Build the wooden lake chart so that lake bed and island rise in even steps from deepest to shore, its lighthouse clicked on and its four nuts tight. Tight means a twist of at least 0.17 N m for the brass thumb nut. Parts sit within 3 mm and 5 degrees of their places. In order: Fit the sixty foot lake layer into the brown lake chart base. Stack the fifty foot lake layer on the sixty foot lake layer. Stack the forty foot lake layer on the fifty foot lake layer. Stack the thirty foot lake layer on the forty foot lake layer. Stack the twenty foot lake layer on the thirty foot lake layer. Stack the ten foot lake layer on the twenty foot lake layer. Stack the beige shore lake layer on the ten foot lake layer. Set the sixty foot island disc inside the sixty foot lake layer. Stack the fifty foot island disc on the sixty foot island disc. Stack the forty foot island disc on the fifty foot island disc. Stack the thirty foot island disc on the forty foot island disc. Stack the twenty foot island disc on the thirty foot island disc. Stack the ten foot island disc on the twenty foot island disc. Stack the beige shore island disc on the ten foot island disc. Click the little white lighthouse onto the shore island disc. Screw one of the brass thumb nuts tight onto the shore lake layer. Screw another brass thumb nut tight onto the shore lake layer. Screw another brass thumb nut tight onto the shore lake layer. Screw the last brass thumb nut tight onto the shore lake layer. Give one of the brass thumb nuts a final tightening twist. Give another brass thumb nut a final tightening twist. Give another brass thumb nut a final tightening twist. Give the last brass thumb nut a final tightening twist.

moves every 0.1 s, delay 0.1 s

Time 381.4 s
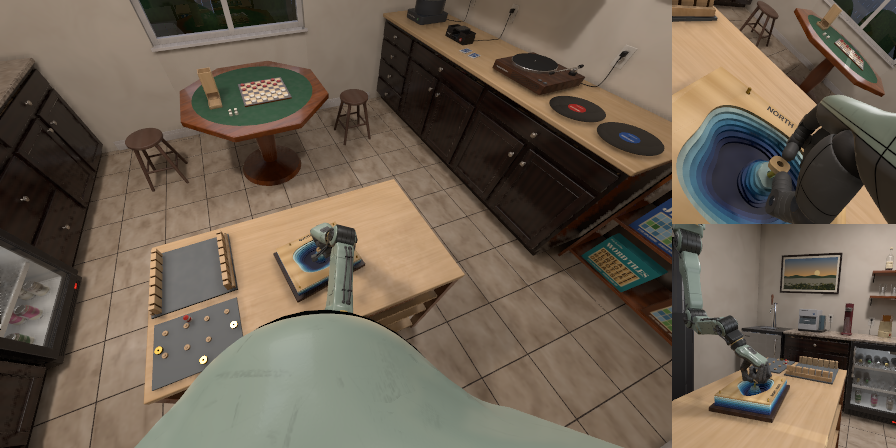C553 R485720380500600500449500586007t522537628i524573630m508552581r487550572e499662270

R500498500m500500501
hold
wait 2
R501501499
R502502499
R502504499
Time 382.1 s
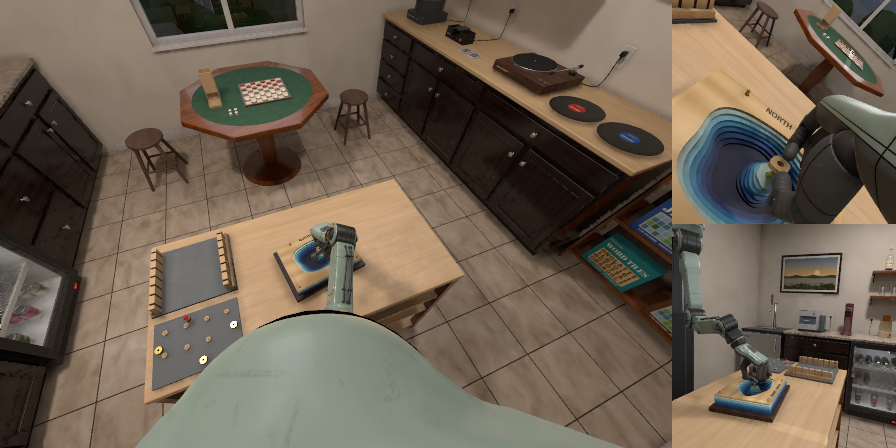C553 R485719380500600500449500586007t522537628i524573630m508552582r487549572e499662270

R503505499
R502506498
R501506499
R500505500r500500501
R500503500t500501500
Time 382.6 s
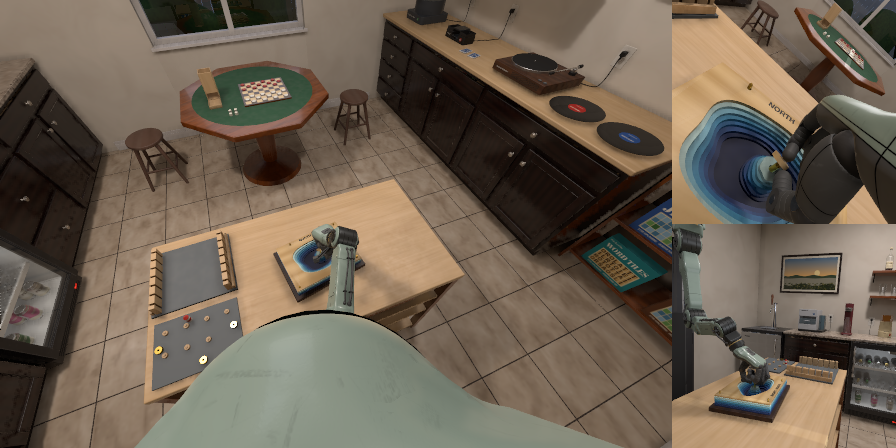C553 R486722379500600500449500586005t523538628i524572630m508552582r487549572e499662270

hold
R500501499t500501500i500498500
Rt500502500m500500499r500501499
Ri501497499m500501498r500501498
Rt500502499i501496499m500501497r500501497
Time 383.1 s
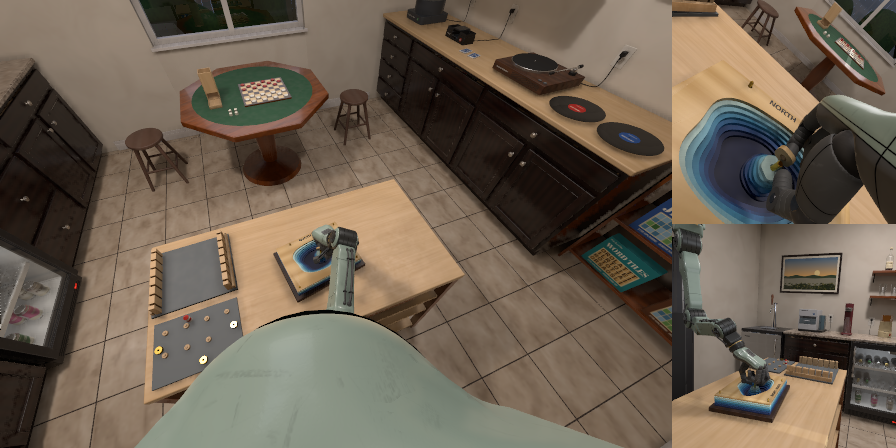C553 R486723379500600500450500586004t523539628i524572630m508552582r487550573e499662270

Rt500502499
R500501499m500500498
R500504499i500497499r500500499
R500506499
hold
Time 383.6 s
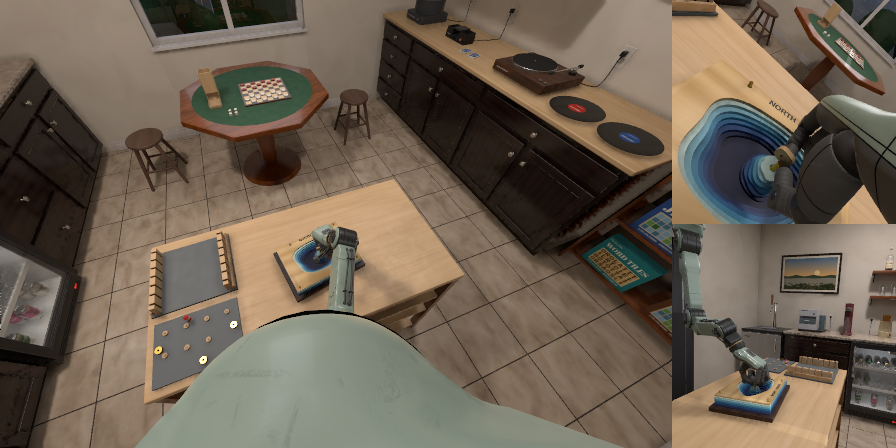C553 R486723380500600500450500586001t523542627i524571630m508553578r487551570e499662270

hold
hold
R500500500t500501500i501496499
hold
hold
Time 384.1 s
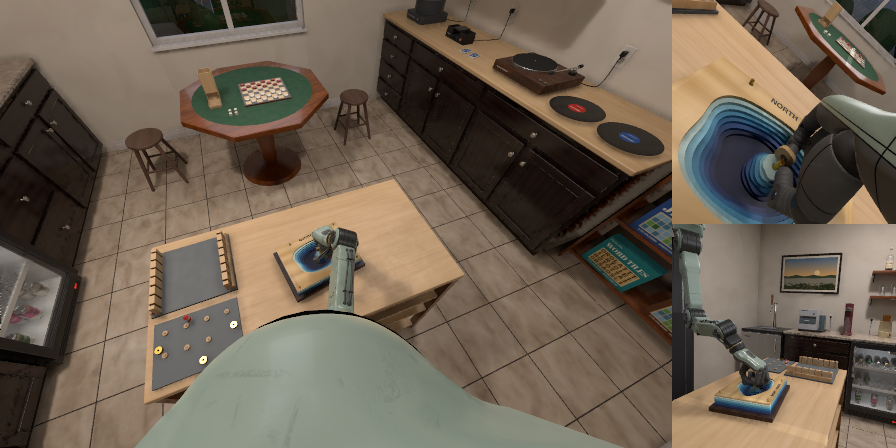C553 R486724380500600500450500586001t523542627i524570630m508553578r487551570e499662271

Rt500501500
Ri500497499
Rt500501500
Rt500501500
R500499498m500500501r500500501
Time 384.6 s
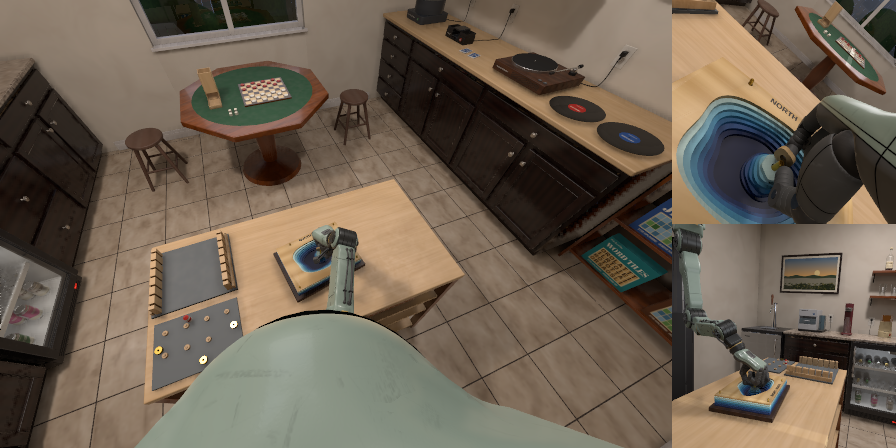C553 R486724380500600500450500586000t523543627i524570630m508553578r487551570e499662271

Rt500498501i500501500m500499506r500499505
Rt500496501i500504500m500498509r500497508
Rt500495501m500500508r500498508
Ri500503500m500501506r500499506
Ri499502500
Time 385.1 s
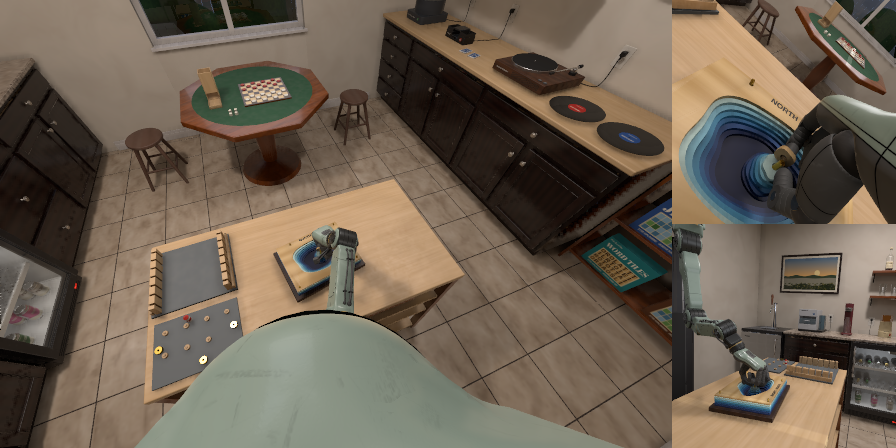C553 R486724379500600500449500586003t523540628i524573631m508552587r487548577e499662270

Ri499501500
hold
Ri500499500
hold
hold
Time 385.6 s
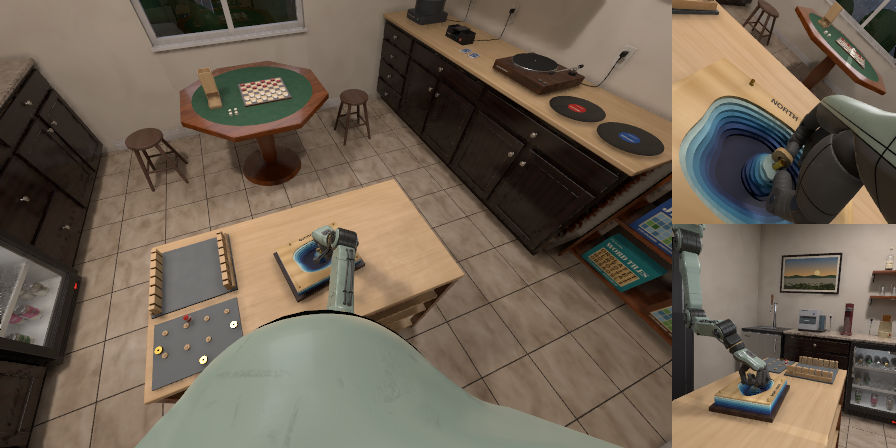C553 R486724379500600500449500586007t523538628i524575631m508553590r487548580e499662270

hold
hold
Rt500498500i500502500
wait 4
Rt500496501i500504500
R500499500500501500500t500493501i499507500
hold
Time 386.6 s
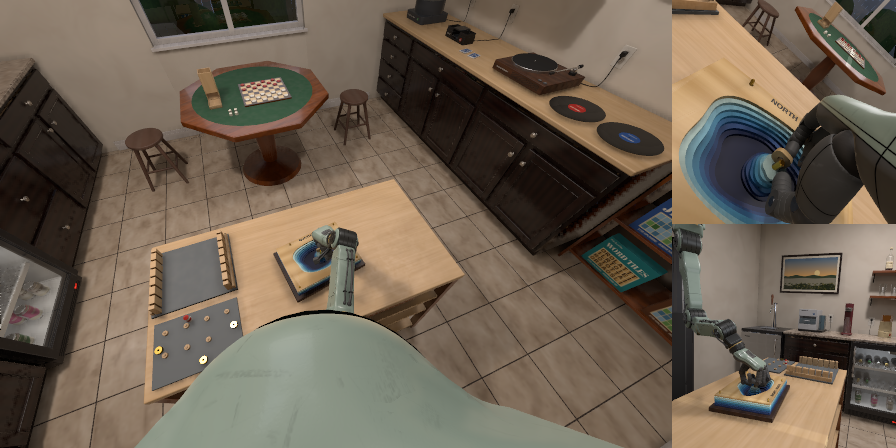C553 R486724380500600500449500586010t522536629i524577631m508553590r487548580e499662270

R500499501500499500500t500497500
R500496501
R500492500500500500500
R500488499
R500486499
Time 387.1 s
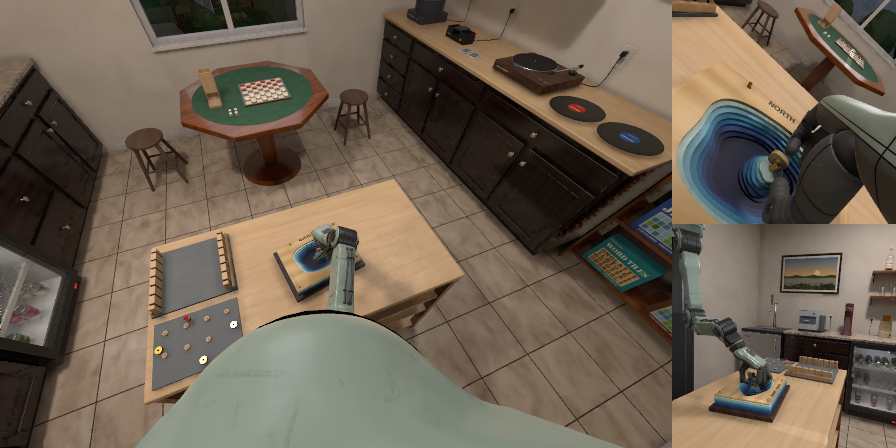C553 R486722380500600500449500586019t522530629i523583631m508553590r487548580e499662270

R500488500500498500500
R499492500500495500500
R499496501500489500500
R499499501499484500500
R498500501499479500500
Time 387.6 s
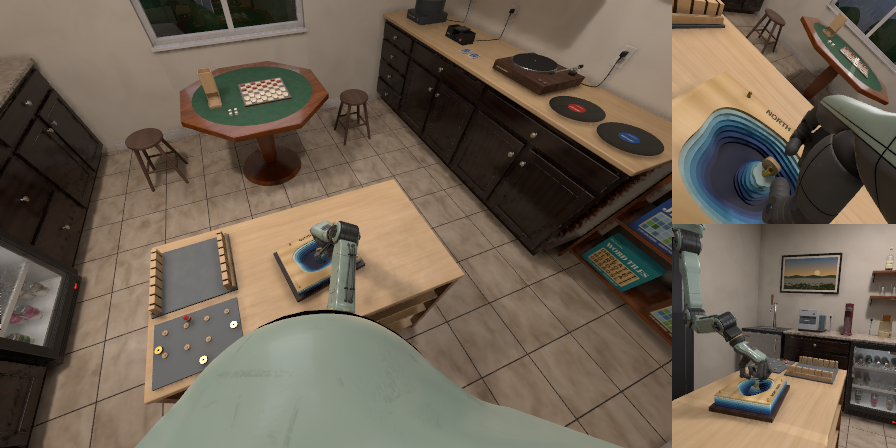C553 R486716380501600501442500582019t522530629i523583631m508553590r487548580e500662272

R498500501500475500500
R497500501500473501500
R497500501500473501500
R498500501499473500500
R498500501499473500500
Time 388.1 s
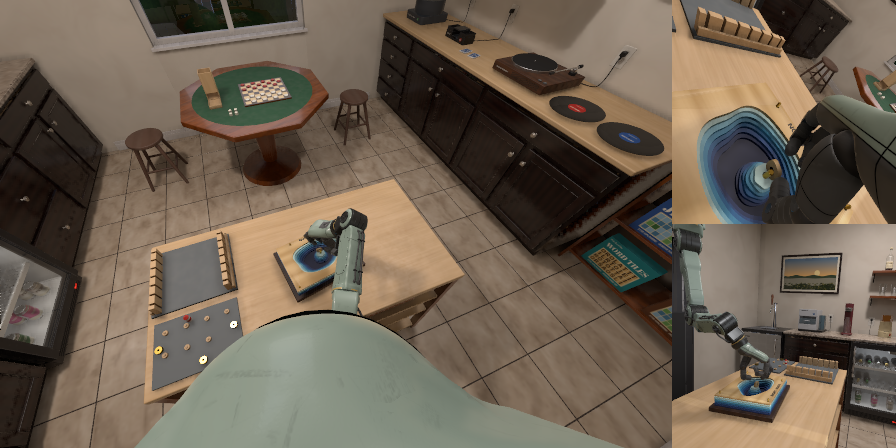C553 R485717380500600501411500547019t522530629i523583631m508553590r487548580e502657285

R497500501500473500500
R497500500500474500500
R497500500499474500500
R497500501499475500500
R498500501500481500500
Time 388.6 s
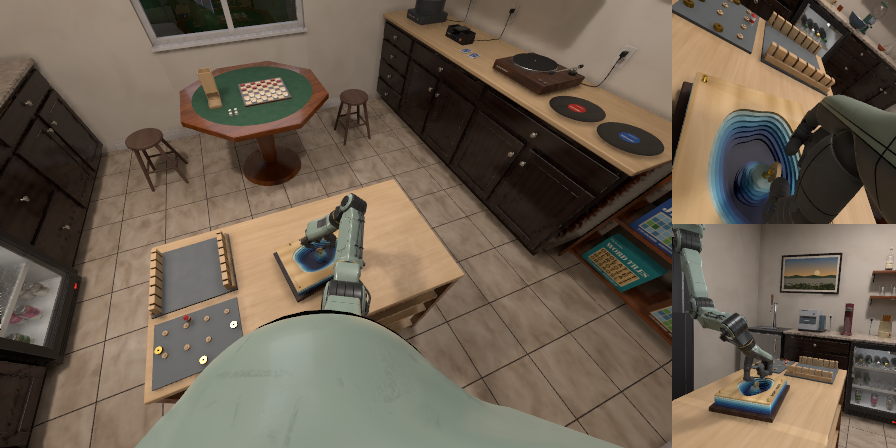C553 R483717380500600500400500497019t522530629i523583631m508553590r487548580e504647302

R499500501500487500500
hold
R500499500
R500500499500500500500
hold
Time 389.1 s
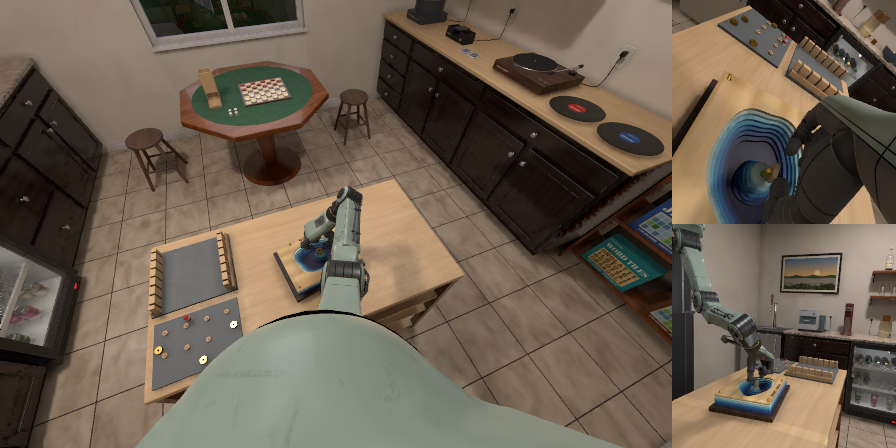C553 R483717381500600500403500476019t522530629i523583631m508553590r487548580e503641310

hold
R500502500
R500504499
R499506499
R499508499
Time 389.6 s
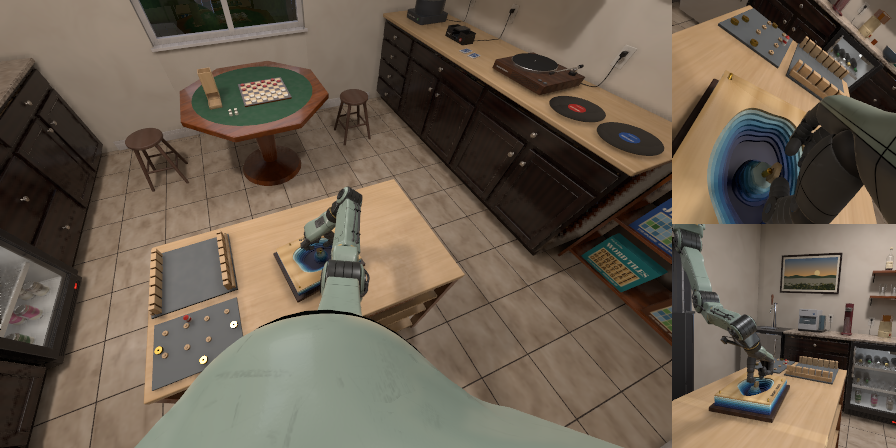C553 R483718380500600500403500476019t522530629i523583631m508553590r487548580e503641310

R499508500
R500508499
R500508500
R500507500
R500505500
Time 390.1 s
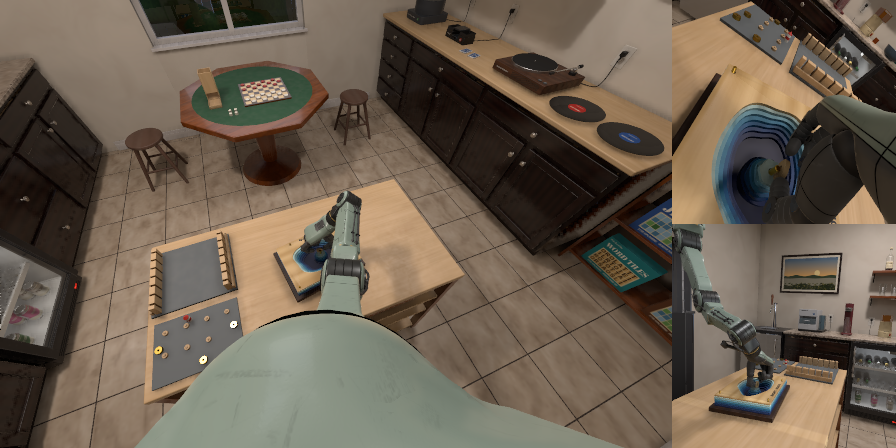C553 R482722380500600500403500476019t522530629i523583631m508553590r487548580e503640311

R500504500
hold
hold
hold
R500500501
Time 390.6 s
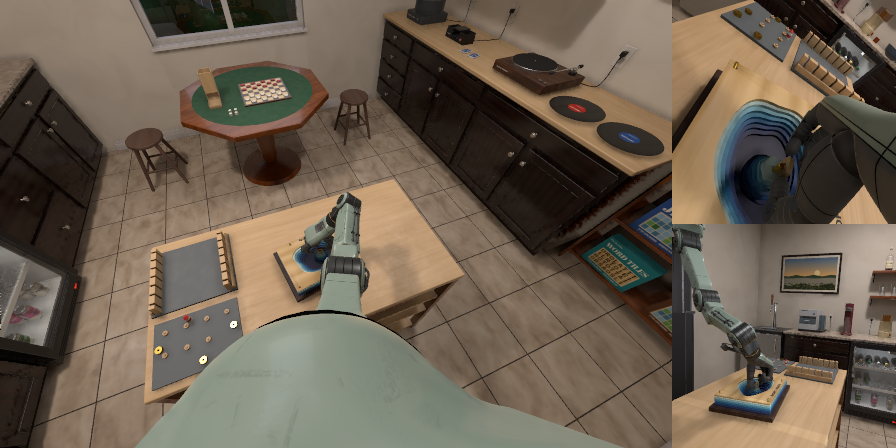C553 R482724380500600500403500476019t522530629i523583631m508553590r487548580e503639312

R500499501
hold
hold
Rt500502500i500498500
Rt500505500i501495500
Ri501495500
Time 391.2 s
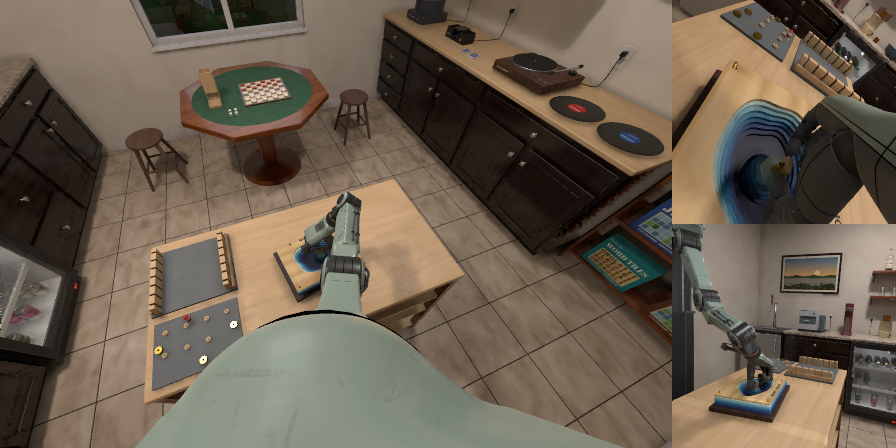C553 R482724380500600500403500476017t522531629i523582631m508553590r487548580e503639312

Ri501495500
Ri500495500
Ri500498500
Rt500499499i500499499m500500499r500500499
Rt500501498i500498498m500499496r500500496
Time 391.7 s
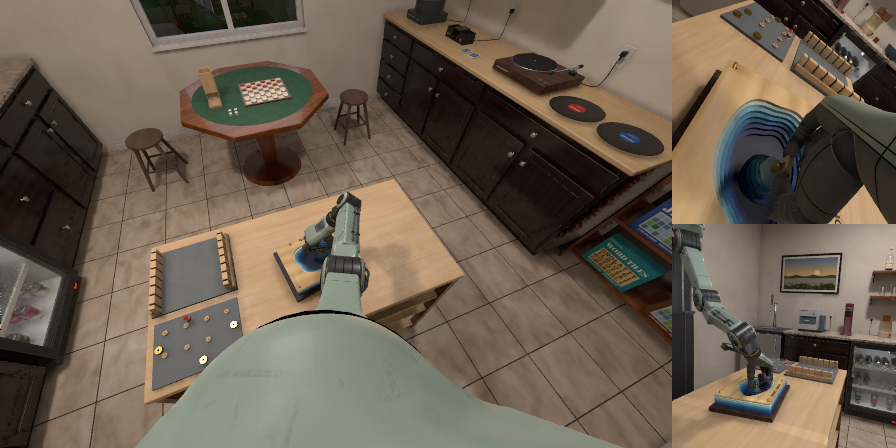C553 R482724380500600500403500476011t522534629i523577631m508553590r487548580e503639312

hold
Rt500504499i500496499m500500496r500500496
Rm500500496r500500496
Rm500500496
Ri501496499m500500496r500500497
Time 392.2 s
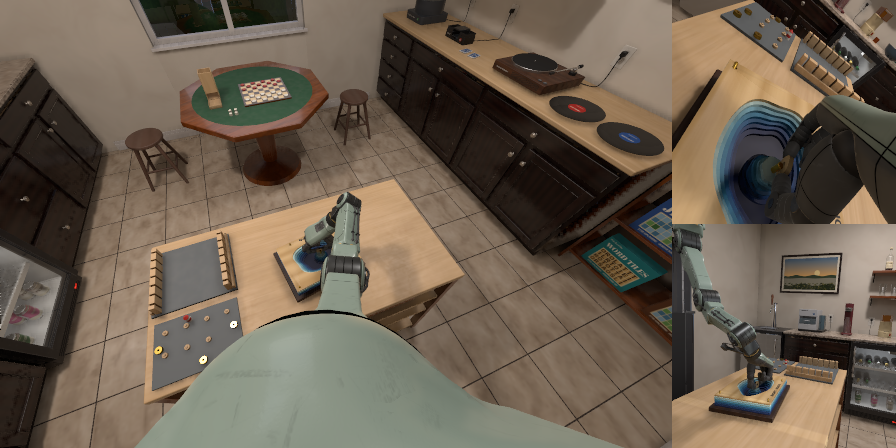C553 R482724380500600500403500476010t522535629i524575630m508552583r487548574e503639312

Rm500500496r500501497
R501498500
R502497500m500501498r500501498
R502495500
R502494500m500501499r500502499
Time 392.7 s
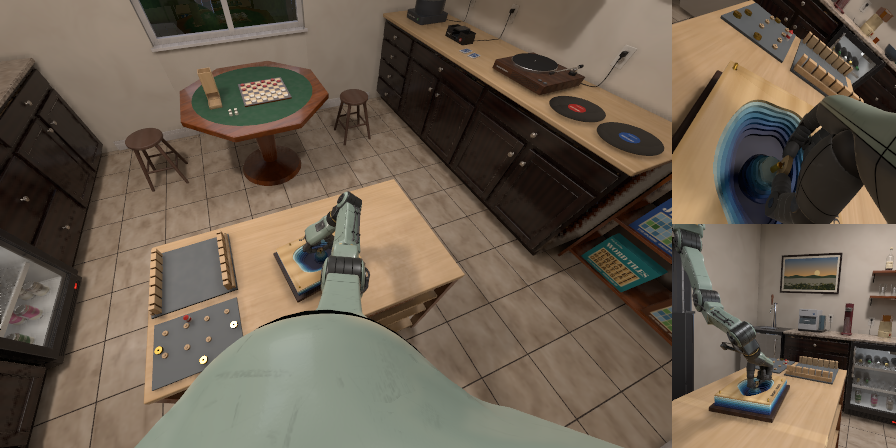C553 R483723380500600500403500476010t522535629i524575630m508553579r487549570e504639311

R502495499
R502497497
R502499496
R501501495
R501501496
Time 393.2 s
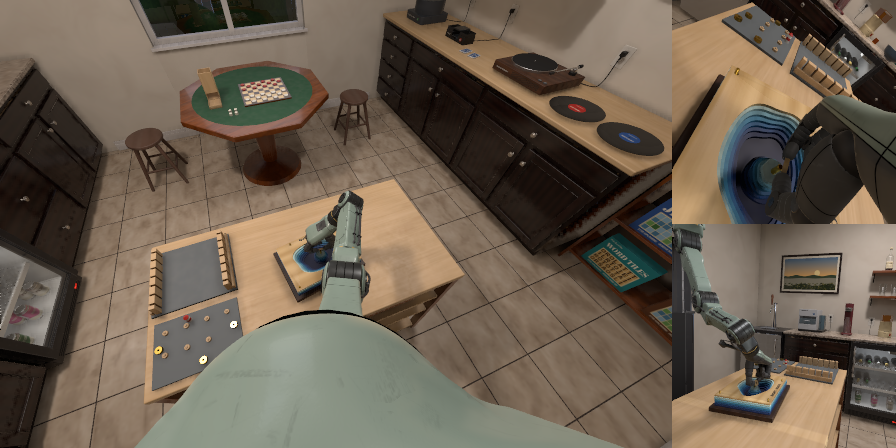C553 R484721379500600500403500476009t522536629i524574630m508554578r487551569e504641309

hold
R500500499t500503499i500496499
hold
hold
R500500500
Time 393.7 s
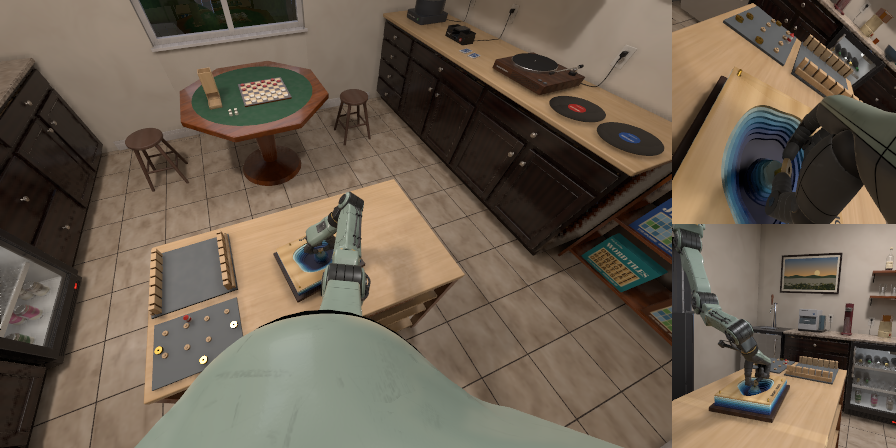C553 R484721378500600500403500476009t522536629i524574631m508554578r487551569e504642308

hold
R500499500
R500498500
R500497500502500501500
R500497499504500502500
R500498498507500503500
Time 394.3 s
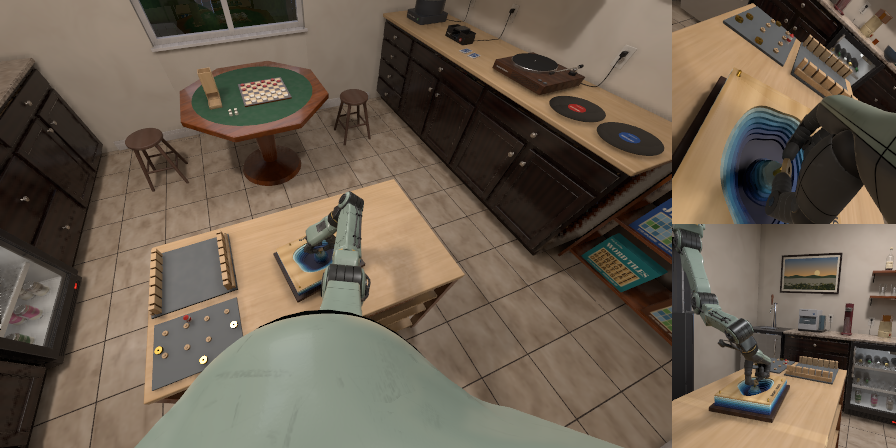C553 R484721378499600502403500476009t522536629i524574631m508554578r487551569e504643307

R500499499509500504500
R500500499510500504500
R500501499511500504500
R501501499511500505500
R501500499511500505500
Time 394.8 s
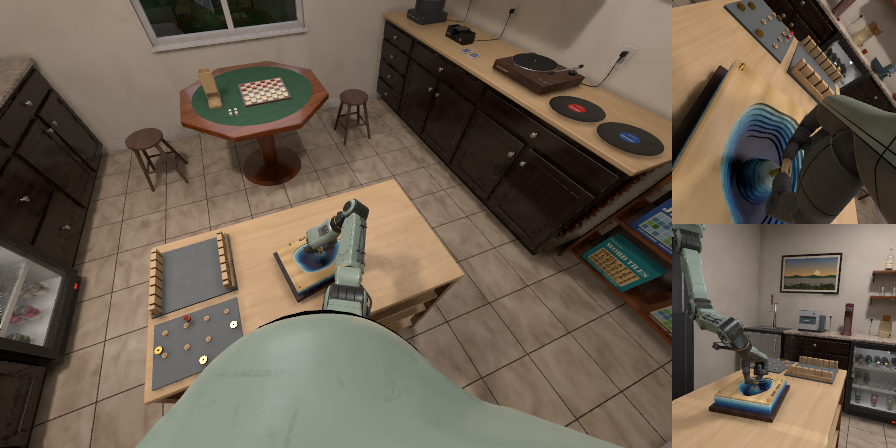C553 R484720379493598518403497475009t522536629i524574631m508554578r487551569e504650297

R500500499511500505500
R500501499511500505500
R500501499511500505500
R500500499510500505500
R500500499510500504500
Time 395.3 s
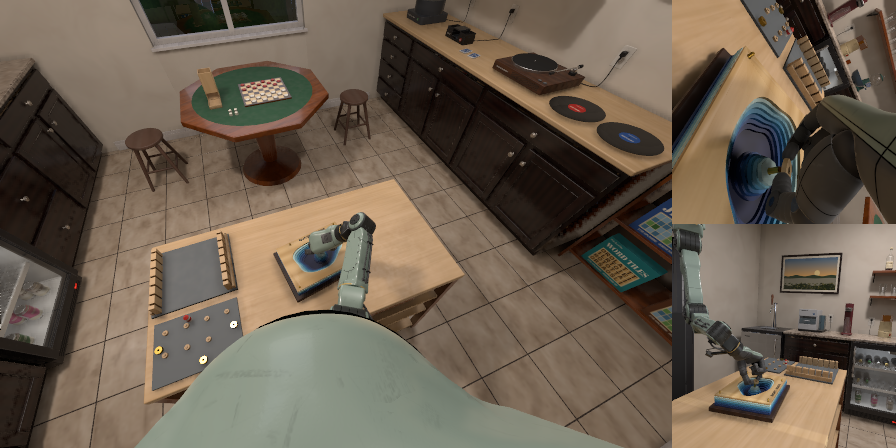C553 R483720379484591538404493474009t522536629i524574631m508554578r487551569e505656286

R500501499511500504500
R500501499511500505500
R500501499511500505500
R500501499511500504500
R500501500510500504500
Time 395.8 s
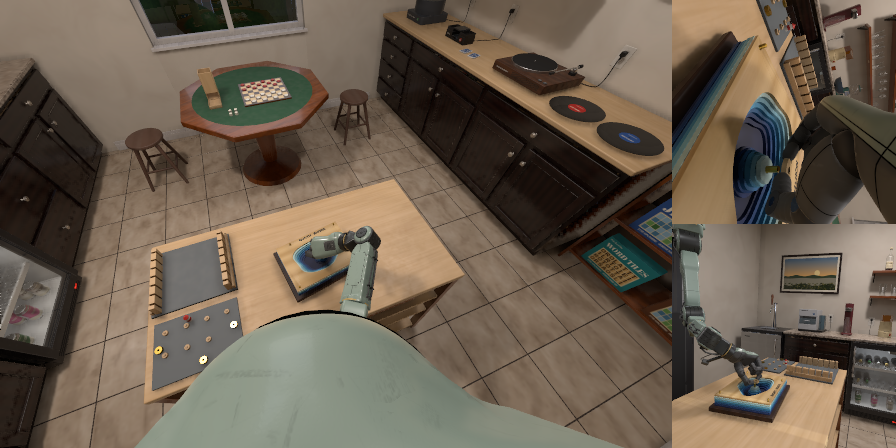C553 R483720379476580556404491473009t522536629i524574631m508554578r487551569e505659278

R500500500507500503500
R500500500504500502500
R500500500502500501500
hold
hold
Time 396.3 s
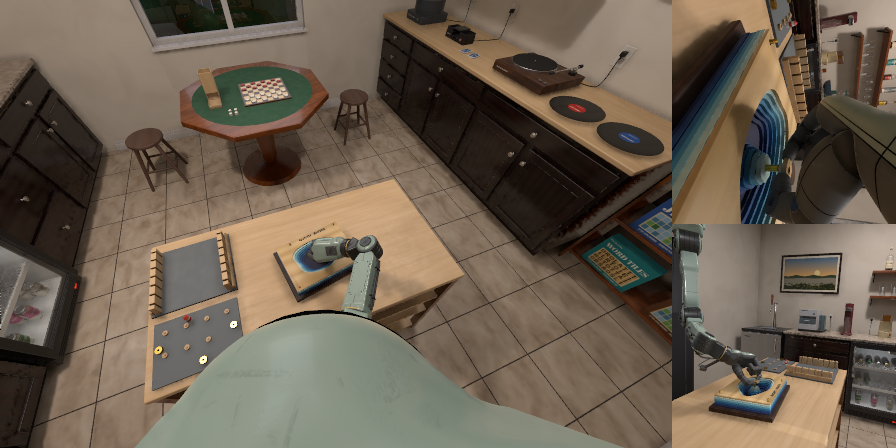C553 R483719380473571565405489472009t522536629i524574631m508554578r487551569e505661274

R500501499i501495498
R500502499
R500503499
R499503500
R499504500
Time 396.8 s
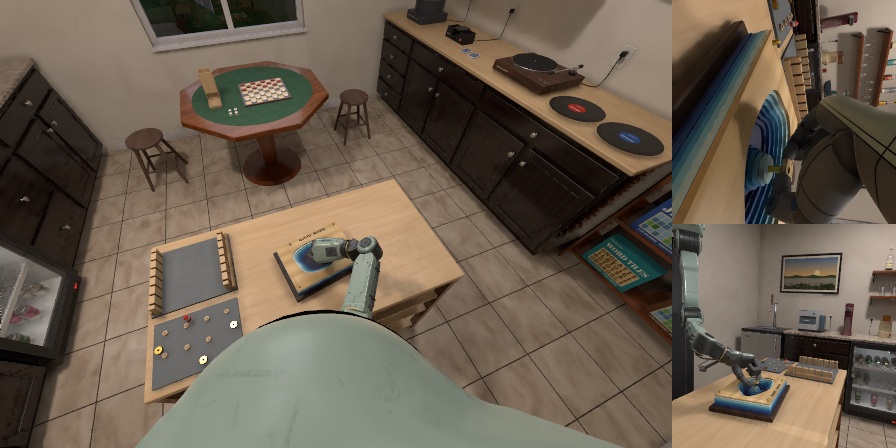C553 R483721379473571565405489472009t522536629i524574631m508554578r487551569e505661274

R500504500
hold
R500502500t501503499
Rt500503500
Rt500499501i500501501m500499512r500497510
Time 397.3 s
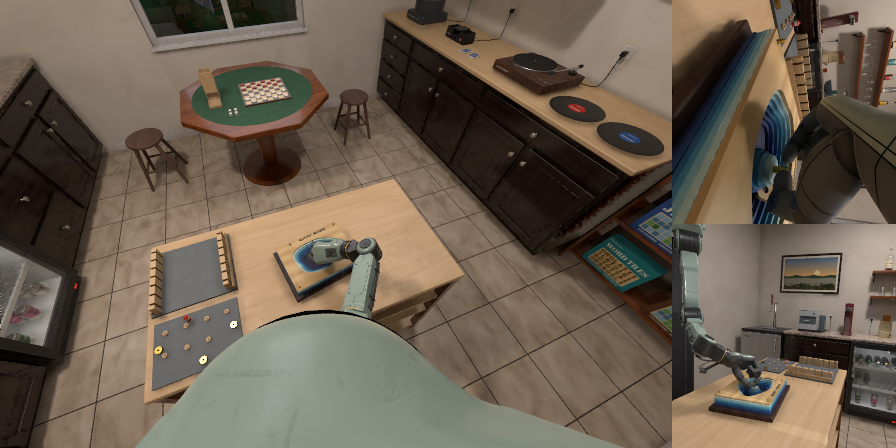C553 R483722379473571564405489472003t522539627i525569629m508554578r487551569e505661274

Rt500502501i500497502
Rt500504501
Ri500496501
Rt499500500i501495500
Rt500499499i500500499
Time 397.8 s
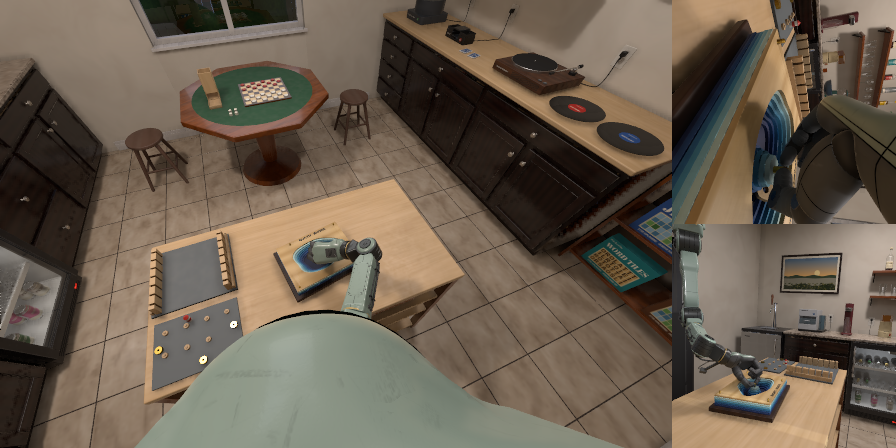C553 R483722379473571565405489472000t522542629i525566631m508552590r487548579e505661274

Rt500496500i499506499
Rt500492502i498514500
R500499500t500490501i498516500
R500497500t500492501
R500494500t500495500
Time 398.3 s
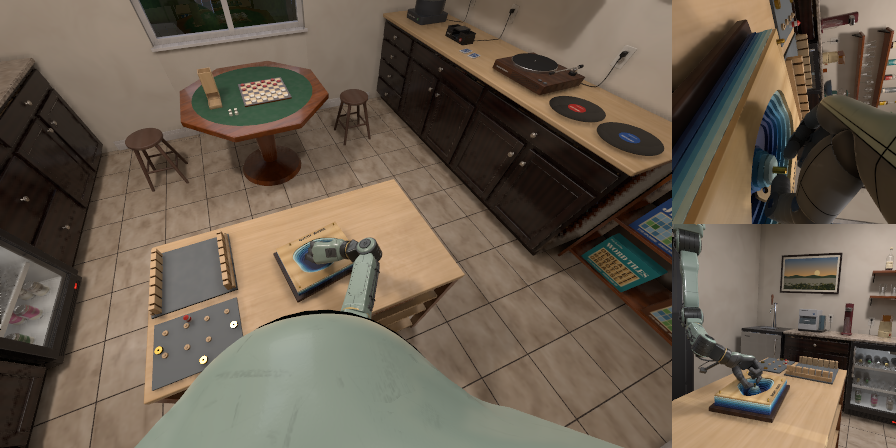C553 R483722379473571565405489472014t522532630i523580631m508553590r487548579e505661274

R500491500499500500500t500498499
R500490502496500499500
R500492505493501497500
R499495508489501495500
R498497510485500494500
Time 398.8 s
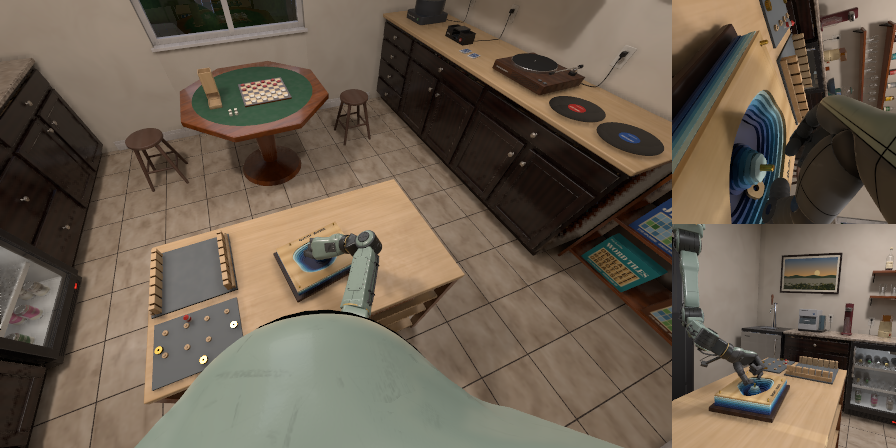C553 R483718380476577559404490473019t522530629i523583630m508553590r487548579e505660276

R498499510483500494500
R499500510483501493500
R498501510484501493500
R498501510484501493500
R498502510483501493500
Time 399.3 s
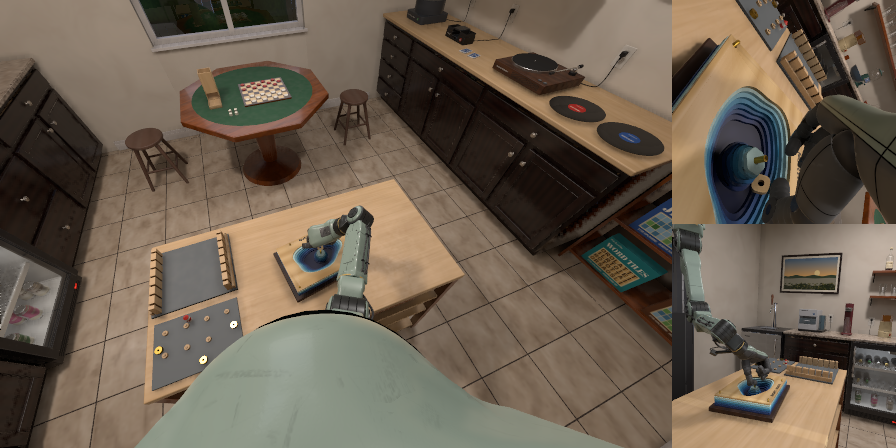C553 R482719385487594532403494477019t522530629i523583630m508553590r487548579e505653292

R499502510484500494500
R499502508487500495500
R499503506489501495500
R499503505491501496500
R499501505493500497500
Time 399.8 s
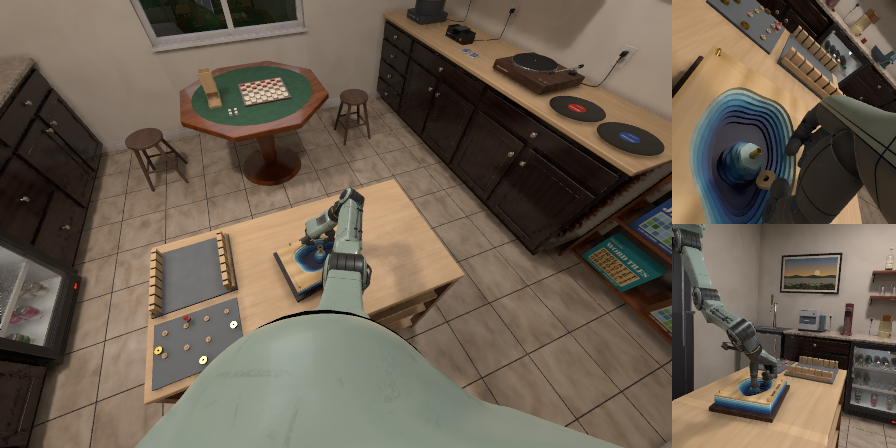C553 R482721388497600507402498479019t522530629i523583630m508553590r487548579e504637313

R500501503495500498500
R500500502497500499500
hold
hold
hold
